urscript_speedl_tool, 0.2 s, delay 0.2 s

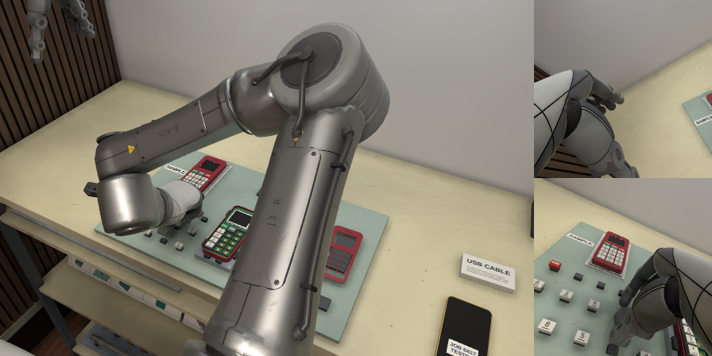R -166 602 573, -12 97 22, 55 -12 82, 0, tips 18 39 122, 19 63 124, 7 47 80, -11 43 71. L -351 305 719, 0 100 0, -32 0 -95, 104, tips 9 10 133, 25 -112 135, 7 -113 135, -11 -113 131. Camera 628, 1 65 76, 100 -2 0

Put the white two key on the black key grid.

speedl(in_tool([-0.002, -0.005, 0.004, 0.00, 0.00, 0.00]), a=5) # right
rq_move(255) # right
set_thumb([0.000, 0.000, 0.000]) # right
set_index([0.000, 0.000, 0.000]) # right
set_middle([0.000, 0.000, 0.000]) # right
set_ring([0.000, 0.000, 0.000]) # right
speedl(in_tool([0.000, 0.000, 0.000, 0.00, 0.00, 0.00]), a=5) # left
rq_move(0) # left
set_thumb([0.000, 0.000, 0.000]) # left
set_index([0.000, 0.000, 0.000]) # left
set_middle([0.000, 0.000, 0.000]) # left
set_ring([0.000, 0.000, 0.000]) # left
